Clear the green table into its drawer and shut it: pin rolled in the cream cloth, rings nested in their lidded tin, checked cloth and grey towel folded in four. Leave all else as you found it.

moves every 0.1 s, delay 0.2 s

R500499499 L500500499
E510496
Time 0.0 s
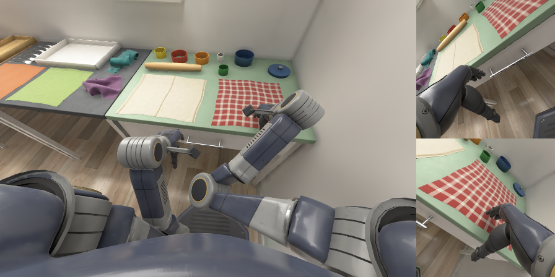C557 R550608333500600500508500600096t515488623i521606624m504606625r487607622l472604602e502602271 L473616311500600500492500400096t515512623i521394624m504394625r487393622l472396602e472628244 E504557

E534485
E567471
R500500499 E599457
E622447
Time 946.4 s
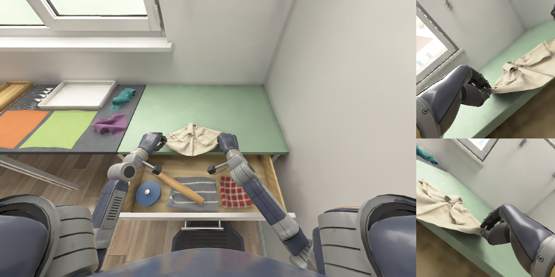C554 R516641344489583554482445582000t515545622i521557626m504556625r488549621l472553609e573629234 L446640345516583553476555420000t516455622i522443626m504445624r488444621l473447610e423625222 E500554

Le526508502
Le524507503
R500498500 Le522505504
R502492504 L500493504501500500500e520506509
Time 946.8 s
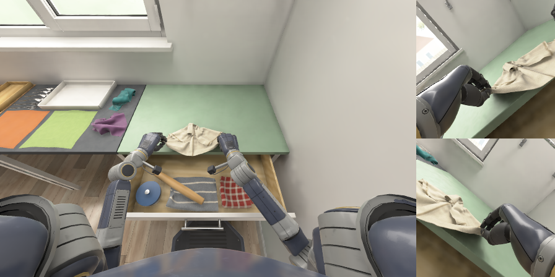C554 R516641344489583554482445582000t515545622i521557626m504556625r488549621l472553609e573629234 L446640345516583553476555420000t516455622i522443626m504445624r488444621l473447610e432628222 E500554

R503485509502501500500 L500485510502499499500e517507515
R504481512503501501500 L500481513502498499500e514506518
R504480513503501501500 L500480513502498500500e513505519
R504480512503501501500 L500480512503499500500e513505519
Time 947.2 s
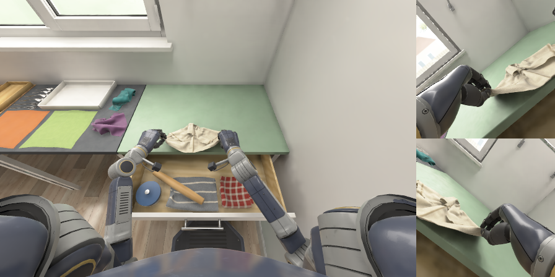C554 R517637347489583555483444581000t515545622i521557626m504556625r488549621l472553609e571630235 L446636348516582555478557421000t516455622i522443626m504445624r488444621l473447610e440630226 E500554

R505481512 L499481512503498499500
R505480512503502500500 L499481513503498499500
R504480512503502500500 L500480513503499499500
R504480513503501501500 L500481513503498500500
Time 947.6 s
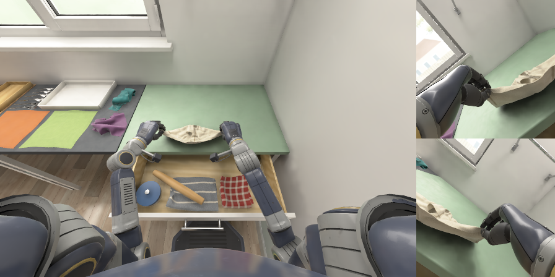C554 R519627354489580559485440579000t515545622i521557626m504556625r488549621l472553609e559632238 L446627355515580559480561423000t516455622i522443626m504445624r488444621l473447610e447632237 E500554

R504480513503501501500 L500481513503498500500
R504480513503501500500 L500480512502499499500
R504481513503501500500 L500480513502498499500
R503481513502501501500 L500481513503498500500
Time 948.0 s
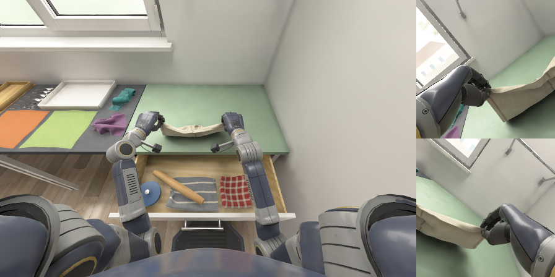C554 R521619360489578562486437577000t515545622i521557626m504556625r488549621l472553609e546632242 L446618361514577562483564425000t516455622i522443626m504445624r488444621l473447610e453633246 E500554

R503481513502501501500e470494515 L501481513503499500500
R503480513503501500500 L500480513502499500500
R502481513503501500500 L500480513502499500500
R502481513 L501481513503499499500
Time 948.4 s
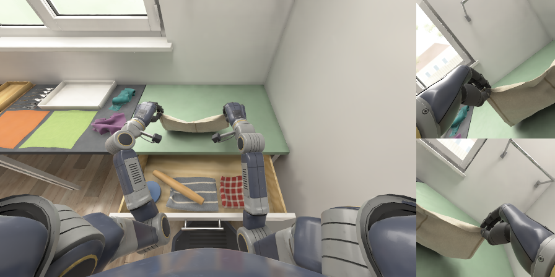C554 R522611366490576565488434575000t515545622i521557626m504556625r488549621l472553609e534630248 L446610367513575565484566427000t516455622i522443626m504445624r488444621l473447610e458631256 E500554

R502480513502501501500 L501481513
R502480513503501501500 L500481513502499500500
R502480514503500500500 L500480513503498500500
R502481514503500500500 L501481513
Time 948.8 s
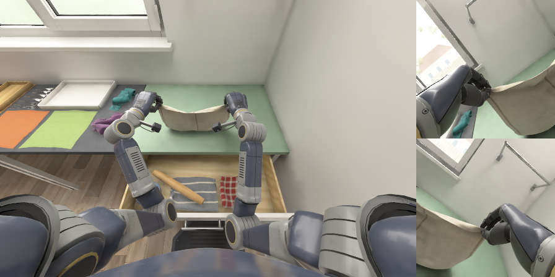C554 R523602373490573567489432573000t515545622i521557626m504556625r488549621l472553609e526627256 L446602374513573567486569429000t516455622i522443626m504445624r488444621l473447610e462628266 E500554

R502481513 L500480513502499500500e509489522
R501481513502501501500 L500480513503499499500e509489521
R501481513503501501500 L501481513503499499500
R502481513503501500500 L500481513503499500500
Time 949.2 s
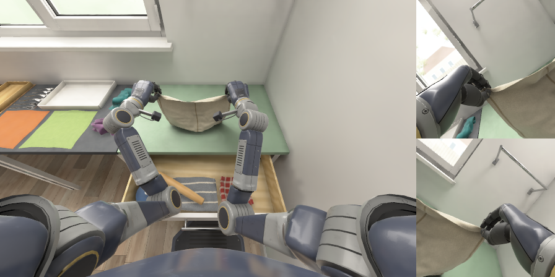C554 R523594379490571569490430571000t515545622i521557626m504556625r488549621l472553609e520622265 L446594380512570570488571431000t516455622i522443626m504445624r488444621l473447610e465624275 E500554

R502481513503501500500 L500481513502499500500
R502481513 L501481513502498500500
R502482513502500501500e491486517 L501483513502498500500
R502484513503500501500 L501484512503499500500
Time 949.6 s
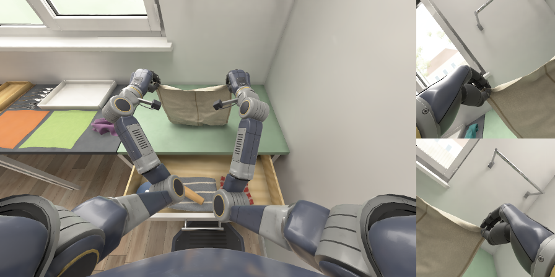C554 R524586386491569572491427568000t515545622i521557626m504556625r488549621l472553609e517617272 L446586386511568572489573433000t516455622i522443626m504445624r488444621l473447610e467619283 E500554

R501485513 L501484512503499499500
R501486513502501500500 L501486513
R501486513 L501487513502499500500
R501488513502500500500 L500488513
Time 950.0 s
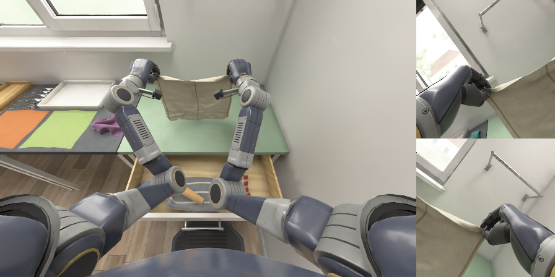C554 R524580392490567574491425566000t515545622i521557626m504556625r488549621l472553609e515612279 L447579392511566574491575435000t516455622i522443626m504445624r488444621l473447610e468615288 E500554

R501489512502500500500 L500488512502499500500
R501489512502500501500 L501489512502499500500
R501489512502500501500 L501489512502499500500
R501490513502500500500 L501489513502499500500
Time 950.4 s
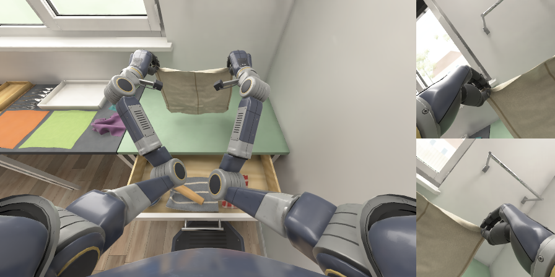C554 R524575398490565576492424564000t515545622i521557626m504556625r488549621l472553609e515608284 L447575399510564576492577436000t516455622i522443626m504445624r488444621l473447610e468611293 E500554

R501489513502500500500 L501490513502499500500
R501489513502500500500 L500489512502499500500
R501489512502500500500 L500489511502499500500e502488510
R501492507 L501492507
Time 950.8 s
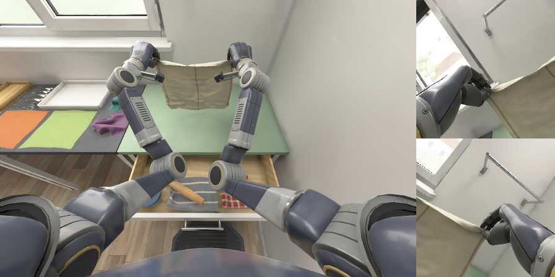C554 R525570404490563577492422562000t515545622i521557626m504556625r488549621l472553609e515604289 L447570405509562578492578438000t516455622i522443626m504445624r488444621l473447610e468606297 E500554

hold
L501499499
hold
hold
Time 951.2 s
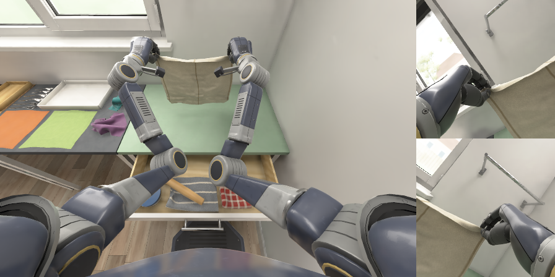C554 R525569407490562578492422562000t515545622i521557626m504556625r488549621l472553609e515602291 L447568407509561578493579439000t516454622i522443626m504445624r488444621l473447610e469604299 E500554

hold
hold
hold
hold
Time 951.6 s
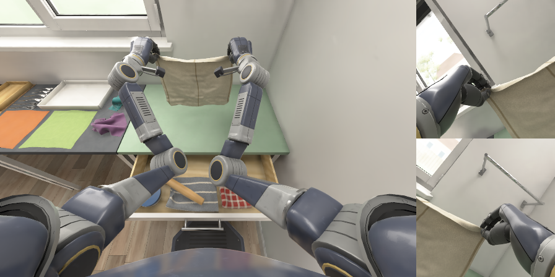C554 R525569407490562578492422562000t515545622i521557626m504556625r488549621l472553609e515602291 L447568407509561578493579439000t516455622i522443626m504445624r488444621l473447610e469604299 E500554

hold
hold
hold
hold
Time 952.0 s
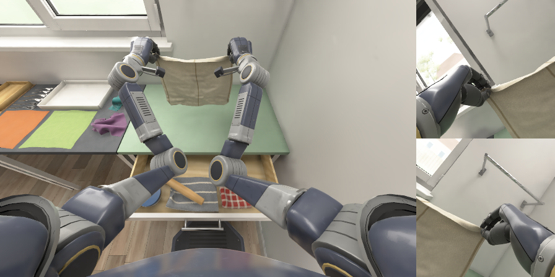C554 R525569407490562578492422562000t515545622i521557626m504556625r488549621l472553609e515602291 L447568407509561578493579439000t516455622i522443626m504445624r488444621l473447610e469604299 E500554

hold
hold
hold
hold
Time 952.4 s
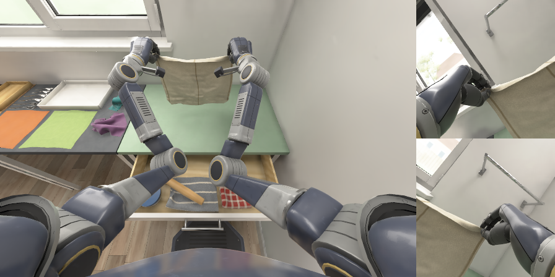C554 R525569407490562578492422562000t515545622i521557626m504556625r488549621l472553609e515602291 L447568407509561578493579439000t516455622i522443626m504445624r488444621l473447610e469604299 E500554

hold
hold
hold
hold
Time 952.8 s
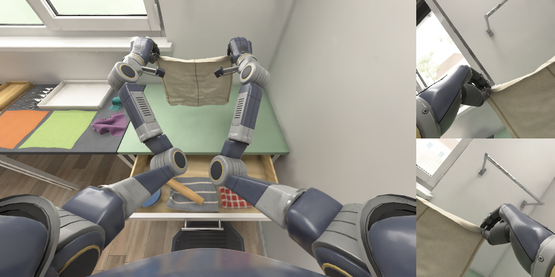C554 R525569407490562578492422562000t515545622i521557626m504556625r488549621l472553609e515602291 L447568407509561578493579439000t516455622i522443626m504445624r488444621l473447610e469604299 E500554

hold
hold
hold
hold
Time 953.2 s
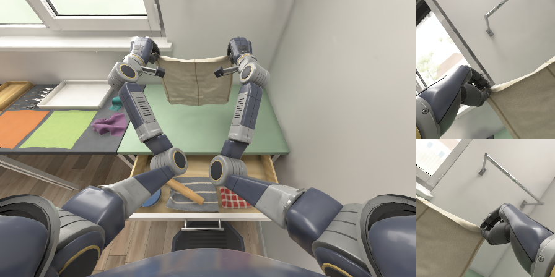C554 R525569407490562578492422562000t515545622i521557626m504556625r488549621l472553609e515602291 L447568407509561578493579439000t516455622i522443626m504445624r488444621l473447610e469604299 E500554

hold
hold
hold
hold
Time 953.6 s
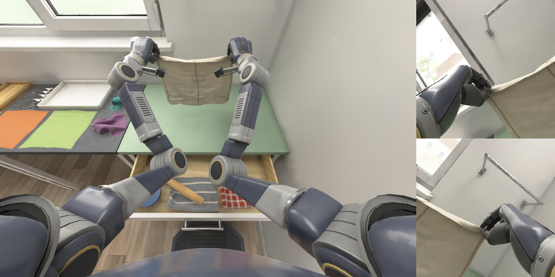C554 R525569407490562578492422562000t515545622i521557626m504556625r488549621l472553609e515602291 L447568407509561578493579439000t516455622i522443626m504445624r488444621l473447610e469604299 E500554

hold
hold
hold
hold
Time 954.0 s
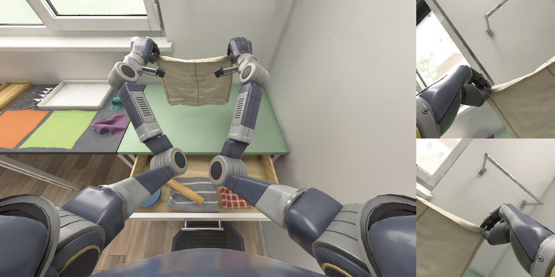C554 R525569407490562578492422562000t515545622i521557626m504556625r488549621l472553609e515602291 L447568407509561578493579439000t516455622i522443626m504445624r488444621l473447610e469604299 E500554

hold
hold
hold
hold
hold
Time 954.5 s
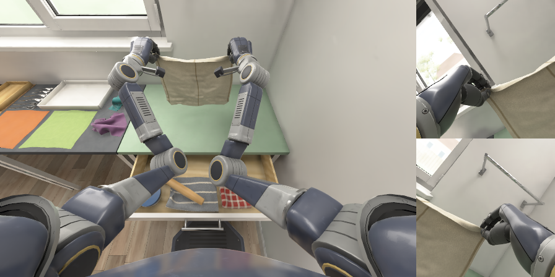C554 R525569407490562578492422562000t515545622i521557626m504556625r488549621l472553609e515602291 L447568407509561578493579439000t516455622i522443626m504445624r488444621l473447610e469604299 E500554

hold
hold
hold
hold
hold
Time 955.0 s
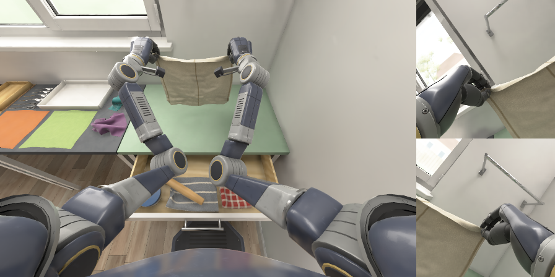C554 R525569407490562578492422562000t515545622i521557626m504556625r488549621l472553609e515602291 L447568407509561578493579439000t516455622i522443626m504445624r488444621l473447610e469604299 E500554

hold
hold
R501501500 L500500499
R501507502500499500500 L500507501500501500500
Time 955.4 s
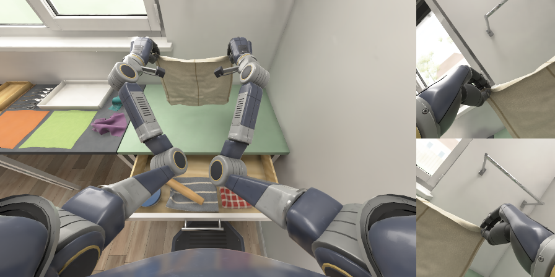C554 R525569407490562578492422562000t515545622i521557626m504556625r488549621l472553609e515602291 L447568407509561578493579439000t516455622i522443626m504445624r488444621l473447610e469604299 E500554

R501515504 L500515504499502500500
R501518505499499500500 L500519506499503500500
R500519505e504504499 L500518506499503499500
R500518505499499501500e505504499 L499518505499502499500
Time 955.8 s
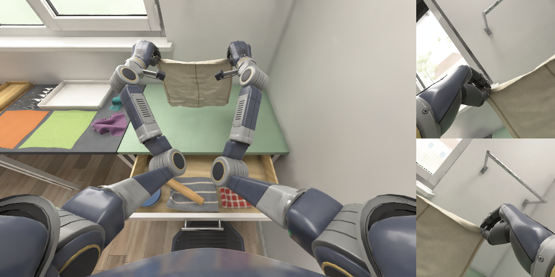C554 R525574409489563577491422562000t515545622i521557626m504556625r488549621l472553609e518604291 L447574409511562578491578438000t516455622i522443626m504445624r488444621l473447610e467606298 E500554

R500519504499498501500e507505500 L500518505499502500500
R502517503 L500518504499503500500
R501516502500499500500 L500516502499503500500
R500515499499499499500 L500514500
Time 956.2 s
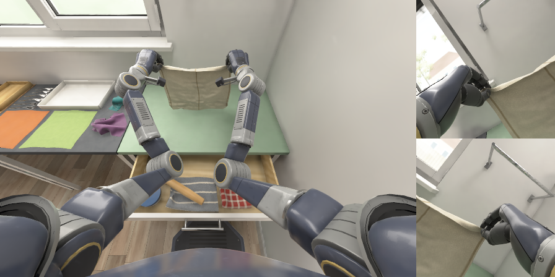C554 R525583411487564576490423563000t515545622i521557626m504556625r488549621l472553609e520607290 L447582412514564576489577437000t516455622i522443626m504445624r488444621l473447610e465608297 E500554

R500513496 L501514497499500501500
R501512495 L501512495
R500512494499500500500 L501511494499500500500
R500511493 L500511493
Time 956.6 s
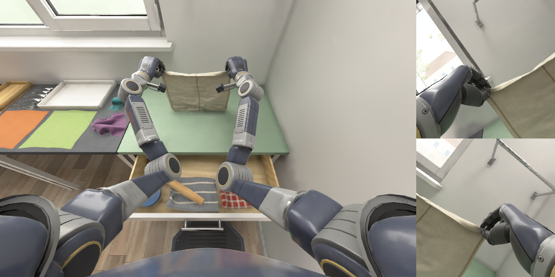C554 R525589410487565575489424564000t515545622i521557626m504556625r488549621l472553609e522610287 L447589411514565575488576436000t516455622i522443626m504445624r488444621l473447610e464610295 E500554

R500511492499500500500 L500511492499500500500
R500510490 L501510490
R500509488499500500500 L501509488499500500500
R501508487499500500500 L500509487
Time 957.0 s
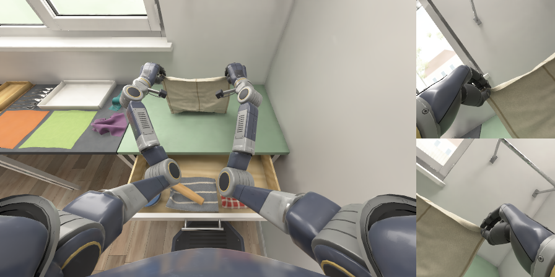C554 R525594407487566574489425565000t515545622i521557626m504556625r488549621l472553609e523613284 L447594408514566574488575435000t516455622i522443626m504445624r488444621l473447610e463614291 E500554

R501509487498500500500 L500508487499500501500
R500509486 L500509487498500501500e503506492
R500509486499500500500 L501510486e503506491
R500511486499500499500 L501510486499500500500
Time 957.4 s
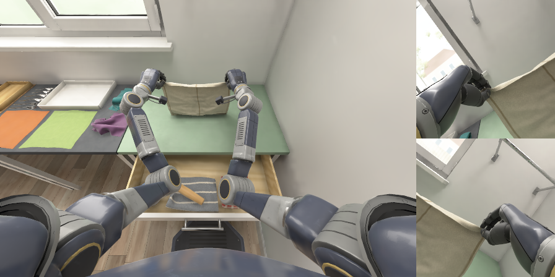C554 R525598403487567573489426566000t515545622i521557626m504556625r488549621l472553609e523616280 L446598404514567573488574434000t516455622i522443626m504445624r488444621l473447610e463617288 E500554

R501511486498500500500 L500511485498500500500
R500512485498500500500 L500511485
R500512485 L500512485499500500500
R501513485499500499500 L500513485498500500500
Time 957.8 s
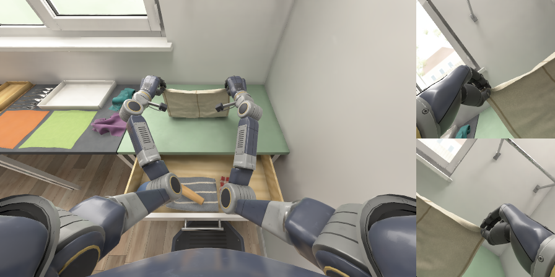C554 R525603397487569572489427568000t515545622i521557626m504556625r488549621l472553609e524619275 L446603398514569571488573432000t516455622i522443626m504445624r488444621l473447610e464620283 E500554

R500513484498500500500e502506486 L501513485
R500513484498500500500e501506486 L501513485498501501500
R500514485498500500500 L500513484
R501513485498500500500 L500513484498500500500
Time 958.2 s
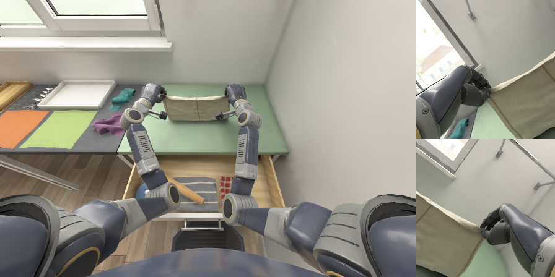C554 R525609390488570570489429570000t515545622i521557626m504556625r488549621l472553609e526624266 L446609391514571569487571431000t516455622i522443626m504445624r488444621l473447610e463625274 E500554

R500513485498500499500 L501513485498500500500
R500513485 L501513485
R500512485499500500500 L500513486499500500500
R501507490499500500500 L499507491
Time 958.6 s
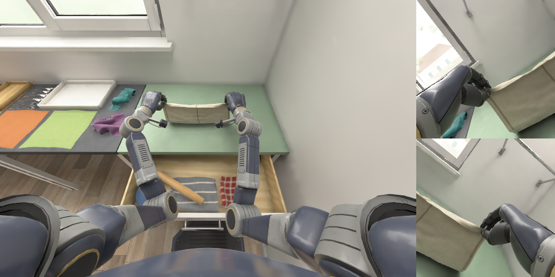C554 R525615384489572568488431571000t515545622i521557626m504556625r488549621l472553609e528626261 L446615385514572568487569429000t516455622i522443626m504445624r488444621l473447610e461627269 E500554

L500502496499500500500
hold
hold
hold
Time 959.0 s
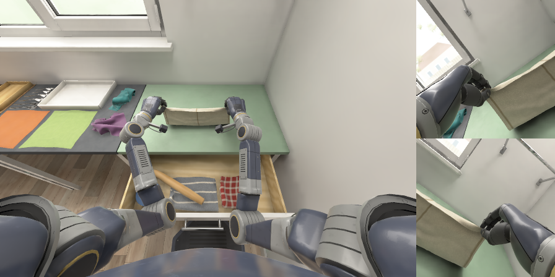C554 R525618381489573568488432572000t515545622i521557626m504556625r488549621l472553609e531628257 L446618382513573567487568428000t516455622i522443626m504445624r488444621l473447610e460629264 E500554

R500505493499500500500 L501504493
R500511486 L501510487499500501500
R500514484499500500500 L500514484498500501500
R500513484498500500500 L500513484
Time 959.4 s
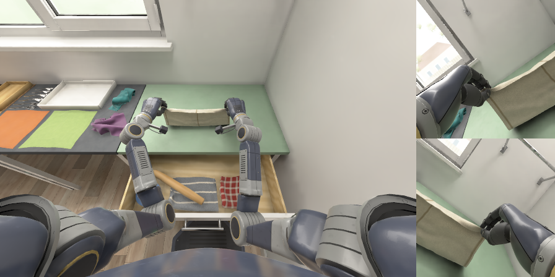C554 R525620378489574567488432573000t515545622i521557626m504556625r488549621l472553609e533629254 L446620379513574566487568427000t516455622i522443626m504445624r488444621l473447610e459630261 E500554

R500513485 L500513484499500500500
R500514485498500499500 L500513485498500500500
R500514485 L501513485498500500500
R500513484498500500500 L501514485
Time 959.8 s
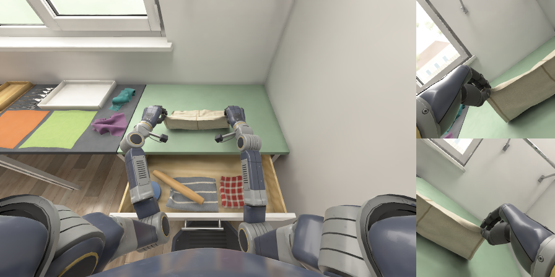C554 R525626373489575565488434574000t515545622i521557626m504556625r488549621l472553609e537631249 L446625374513575565486566426000t516455622i522443626m504445624r488444621l473447610e456632254 E500554

R500514484 L500514484498500501500
R500514485498500500500 L500513484
R501513485 L501513485498500500500
R500513484498500499500 L500513485
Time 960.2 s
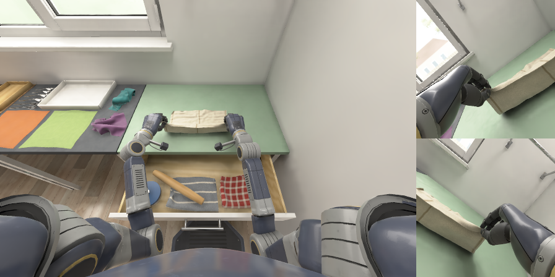C554 R525633366489577563488436576000t515545622i521557626m504556625r488549621l472553609e548633241 L446632367512577563486564424000t516455622i522443626m504445624r488444621l473447610e451633244 E500554

R499513484 L500513485499500500500
R500513485498499500500 L500513485498500500500
R500513485 L500513485
R500513485498500500500 L501512486499501501500
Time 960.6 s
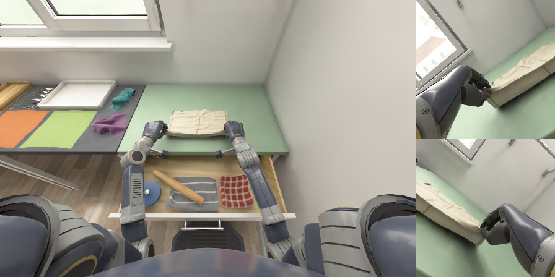C554 R525639360490579561487438578000t515545622i521557626m504556625r488549621l472553609e560632237 L446638360512579561486562423000t516455622i522443626m504445624r488444621l473447610e447632236 E500554

R500512486 L501511486498501501500
R500510486498500500500 L500510486498500500500
R500509487 L500510487
R500509488498500500500 L500509488499500500500
